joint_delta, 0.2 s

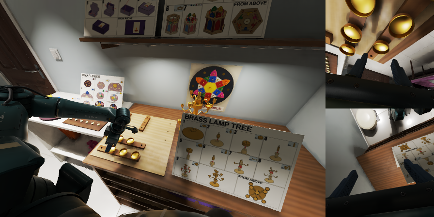R joints 157 70 -126 100 -64 115 -151, 349 -400 416, -1 0 -100, 0 100 0, 110. L joints 101 73 -128 117 -108 93 -15, 313 434 81, -23 44 -87, -88 -47 -1, 55. Torso joints 410. Base. Head 25 35. Camera 109 37 555, 74 35 -57, 42 -91 0

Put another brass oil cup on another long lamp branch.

L485492497491494485505500 B500500500 E499500
